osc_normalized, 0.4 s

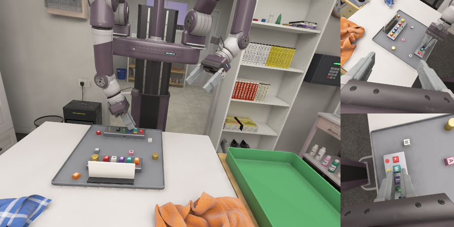R 292 -73 56, 0 49 -87, 100 0 0, 17. L 368 167 286, 30 -61 -73, -90 -43 -1, 94. Base. Camera 1004 2 433, -91 11 -39, 7 99 13

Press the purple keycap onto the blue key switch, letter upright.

[0.001, -0.003, -0.052, -0.008, -0.009, 0.000, 1.00, 0.000, 0.000, 0.000, 0.000, 0.000, 0.000, -1.00, 0.000, 0.000, 0.000]
